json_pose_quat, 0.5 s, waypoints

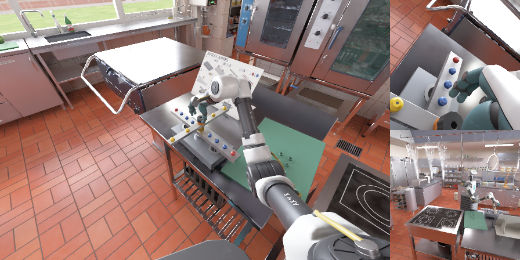R 601 -206 170, 5 2 -100, 94 35 6, 53, tips 13 11 124, 23 79 125, 7 79 125, -10 40 66, -22 39 59. Base. Head -17 44. Camera 71 -30 622, 69 -21 -69, -29 -96 0
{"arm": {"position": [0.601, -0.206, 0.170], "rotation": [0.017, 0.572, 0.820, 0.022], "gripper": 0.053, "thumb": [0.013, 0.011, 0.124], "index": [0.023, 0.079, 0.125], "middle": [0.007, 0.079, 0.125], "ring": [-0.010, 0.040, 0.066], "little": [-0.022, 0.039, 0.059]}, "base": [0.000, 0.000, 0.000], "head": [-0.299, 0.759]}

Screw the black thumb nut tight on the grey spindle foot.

{"arm": {"position": [0.642, -0.204, 0.170], "rotation": [0.018, 0.572, 0.820, 0.023], "gripper": 0.043, "thumb": [0.015, 0.021, 0.125], "index": [0.024, 0.079, 0.126], "ring": [-0.010, 0.040, 0.065], "little": [-0.021, 0.039, 0.059]}, "head": [-0.298, 0.758]}
